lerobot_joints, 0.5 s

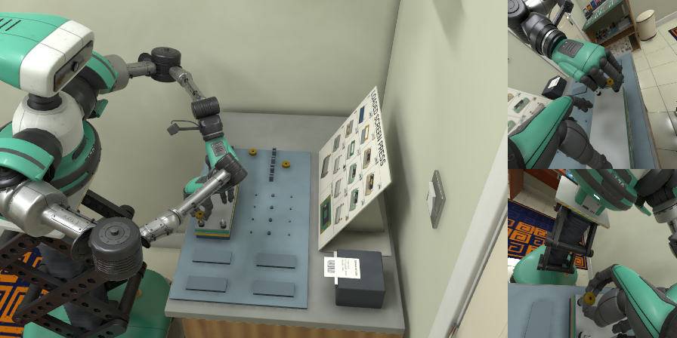R joints 94 31 -90 91 122 -87 -91, 421 -34 98, 0 0 -100, -87 50 0, 18, tips 16 30 124, 24 63 125, 7 63 126, -10 43 56, -22 42 51. L joints 71 57 -68 122 75 -59 2, 455 78 96, 1 0 -100, -50 87 0, 96, tips 15 12 123, 24 -106 124, 6 -106 125, -10 -40 66, -22 -39 60. Torso joints 220. Base. Camera 680 -966 1080, -9 75 -66, 99 10 -2
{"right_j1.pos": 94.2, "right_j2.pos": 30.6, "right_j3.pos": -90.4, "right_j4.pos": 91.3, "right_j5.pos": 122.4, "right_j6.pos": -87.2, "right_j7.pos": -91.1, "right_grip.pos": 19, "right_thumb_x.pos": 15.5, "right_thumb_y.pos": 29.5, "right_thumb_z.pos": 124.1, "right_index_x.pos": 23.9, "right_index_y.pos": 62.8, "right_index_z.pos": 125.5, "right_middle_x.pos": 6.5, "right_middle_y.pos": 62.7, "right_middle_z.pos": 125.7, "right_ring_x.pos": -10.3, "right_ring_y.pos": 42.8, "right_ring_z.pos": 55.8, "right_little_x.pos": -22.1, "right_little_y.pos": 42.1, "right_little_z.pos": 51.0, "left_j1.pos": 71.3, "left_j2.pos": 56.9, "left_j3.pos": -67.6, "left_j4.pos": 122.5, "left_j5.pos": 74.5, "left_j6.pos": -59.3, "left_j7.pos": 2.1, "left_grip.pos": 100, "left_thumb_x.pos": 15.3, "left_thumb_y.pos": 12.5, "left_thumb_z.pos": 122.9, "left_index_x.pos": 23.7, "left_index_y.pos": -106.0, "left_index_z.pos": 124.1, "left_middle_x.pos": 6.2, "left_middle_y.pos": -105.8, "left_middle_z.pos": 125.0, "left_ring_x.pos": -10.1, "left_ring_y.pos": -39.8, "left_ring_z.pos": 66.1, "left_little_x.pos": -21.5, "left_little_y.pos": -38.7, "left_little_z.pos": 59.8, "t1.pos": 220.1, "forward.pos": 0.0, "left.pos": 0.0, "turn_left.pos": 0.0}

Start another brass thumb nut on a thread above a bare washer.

{"right_j1.pos": 92.9, "right_j2.pos": 30.5, "right_j3.pos": -90.8, "right_j4.pos": 90.9, "right_j5.pos": 121.3, "right_j6.pos": -86.4, "right_j7.pos": -92.0, "right_grip.pos": 4, "right_thumb_x.pos": 16.5, "right_thumb_y.pos": 40.8, "right_thumb_z.pos": 121.1, "right_index_x.pos": 23.1, "right_index_y.pos": 57.5, "right_index_z.pos": 123.8, "right_middle_x.pos": 6.3, "right_middle_y.pos": 56.2, "right_middle_z.pos": 123.1, "right_ring_x.pos": -10.6, "right_ring_y.pos": 42.2, "right_ring_z.pos": 56.2, "right_little_x.pos": -21.7, "right_little_y.pos": 42.1, "right_little_z.pos": 51.2, "left_j1.pos": 71.3, "left_j2.pos": 56.9, "left_j3.pos": -67.6, "left_j4.pos": 122.5, "left_j5.pos": 74.5, "left_j6.pos": -59.3, "left_j7.pos": 2.1, "left_grip.pos": 100, "left_thumb_x.pos": 15.0, "left_thumb_y.pos": 11.8, "left_thumb_z.pos": 123.2, "left_index_x.pos": 24.1, "left_index_y.pos": -105.4, "left_index_z.pos": 123.9, "left_middle_x.pos": 6.0, "left_middle_y.pos": -106.5, "left_middle_z.pos": 124.7, "left_ring_x.pos": -10.2, "left_ring_y.pos": -39.9, "left_ring_z.pos": 66.0, "left_little_x.pos": -21.3, "left_little_y.pos": -38.6, "left_little_z.pos": 59.9, "t1.pos": 220.1, "forward.pos": 0.0, "left.pos": 0.0, "turn_left.pos": 0.0}
